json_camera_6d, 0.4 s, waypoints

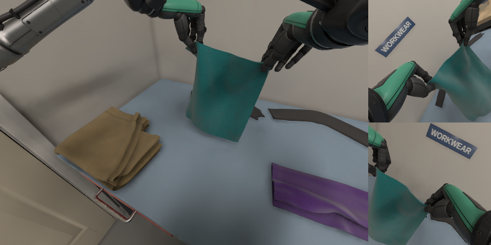R 191 -135 324, -5 35 94, 35 -87 34, 0, tips 17 41 125, 22 52 126, 4 48 126, -13 47 122, -28 49 109. L 32 -207 383, 29 45 84, -80 59 -4, 0, tips 17 -38 125, 22 -52 126, 8 -49 125, -12 -47 122, -28 -49 109. Base. Head 8 30. Camera 1222, -3 -74 -67
{"right": {"position": [0.191, -0.135, 0.324], "rotation": [-0.935, -0.345, 0.076, 0.349, -0.871, 0.344], "gripper": 0.000, "thumb": [0.017, 0.041, 0.125], "index": [0.022, 0.052, 0.126], "middle": [0.004, 0.048, 0.126], "ring": [-0.013, 0.047, 0.122], "little": [-0.028, 0.049, 0.109]}, "left": {"position": [0.032, -0.207, 0.383], "rotation": [0.520, 0.667, -0.534, -0.804, 0.594, -0.041], "gripper": 0.000, "thumb": [0.017, -0.038, 0.125], "index": [0.022, -0.052, 0.126], "middle": [0.008, -0.049, 0.125], "ring": [-0.012, -0.047, 0.122], "little": [-0.028, -0.049, 0.109]}, "base": [0.000, 0.000, 0.000], "head": [0.139, 0.523]}

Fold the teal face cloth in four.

{"right": {"position": [0.196, -0.152, 0.320], "rotation": [-0.964, -0.216, 0.153, 0.257, -0.897, 0.360], "gripper": 0.000, "thumb": [0.021, 0.085, 0.097], "index": [0.018, 0.025, 0.112], "middle": [0.005, 0.035, 0.119], "ring": [-0.013, 0.047, 0.122], "little": [-0.028, 0.049, 0.109]}, "left": {"position": [0.031, -0.202, 0.388], "rotation": [0.619, 0.634, -0.464, -0.752, 0.649, -0.117], "gripper": 0.000, "thumb": [0.021, -0.083, 0.098], "index": [0.018, -0.024, 0.111], "middle": [0.005, -0.038, 0.119], "ring": [-0.012, -0.046, 0.122], "little": [-0.028, -0.049, 0.109]}, "base": [0.000, 0.000, 0.000], "head": [0.139, 0.523]}
